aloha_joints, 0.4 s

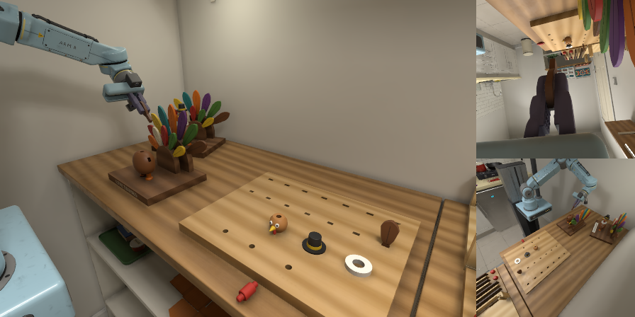R joints -72 57 -64 90 -24 90 79, 506 194 224, -2 -76 -66, 100 -2 0, 6. Torso joints 575. Base. Camera 145 -482 363, 69 62 -38, 66 -75 -1
[-1.263, 0.988, -1.116, 1.563, -0.423, 1.572, 1.378, 0.08, 0.575, 0.000, 0.000, 0.000]

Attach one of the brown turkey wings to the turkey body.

[-1.309, 1.169, -1.059, 1.389, -0.483, 1.786, 1.412, 0.00, 0.575, 0.000, 0.000, 0.000]
